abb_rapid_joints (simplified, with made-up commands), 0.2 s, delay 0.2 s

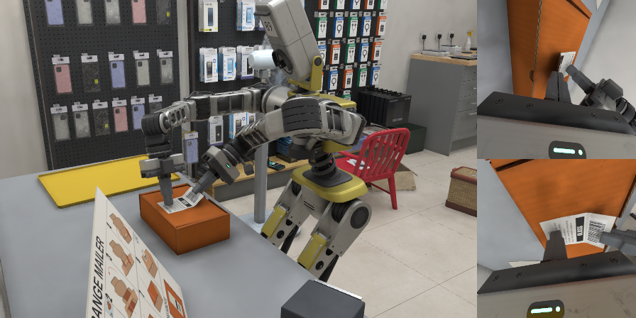R joints 91 -7 -86 41 -79 81 -47, 547 95 90, -2 31 -95, -100 -7 0, 0. L joints 111 28 -118 130 -138 82 27, 461 96 102, 79 6 -61, 61 5 79, 0. Torso joints 309. Base. Camera 902 1125 602, -46 -82 -34, -88 48 1
T_ROB_R: MoveAbsJ [91.2,-6.6,-85.7,41.0,-79.3,81.1,-47.3], v10, fine, tool0;
T_ROB_R: g_MoveTo 0.0;
T_ROB_L: MoveAbsJ [111.2,27.7,-118.3,129.7,-137.9,82.4,26.7], v10, fine, tool0;
T_ROB_L: g_MoveTo 0.0;
Set_torso [309.2];
Set_base [0.0,0.0,0.0];

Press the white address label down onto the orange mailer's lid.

T_ROB_R: MoveAbsJ [90.8,-6.6,-85.9,40.9,-79.5,80.8,-47.4], v20, fine, tool0;
T_ROB_L: MoveAbsJ [111.3,27.9,-118.1,129.6,-137.4,82.0,26.4], v10, fine, tool0;
T_ROB_L: g_MoveTo 13.0;
Set_base [0.0,0.1,0.0];
